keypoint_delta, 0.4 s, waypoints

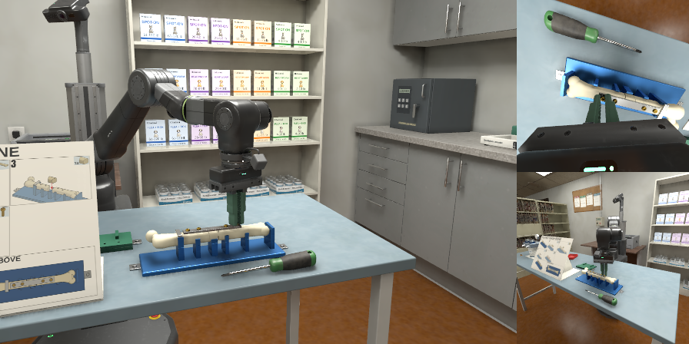R -47 294 852, 0 100 1, -77 1 -64, 8. Base. Camera 1227, 0 21 98, 100 -1 0

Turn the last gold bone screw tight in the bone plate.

R499500501499500488503500511 B500500500
